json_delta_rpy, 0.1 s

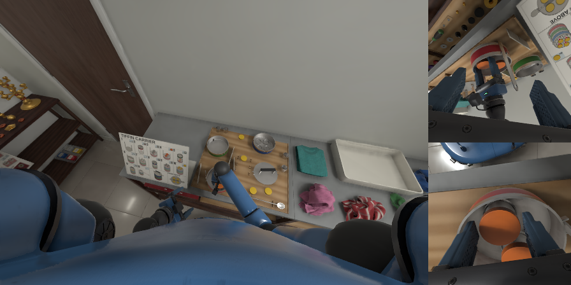R 365 -14 64, 0 0 -100, 12 99 0, 65. L 233 148 221, 59 -32 -74, 76 52 38, 94. Base. Camera 100 5 918, 55 4 -84, 7 -100 0

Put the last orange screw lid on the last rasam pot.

{"right": {"grip": 0.74}}
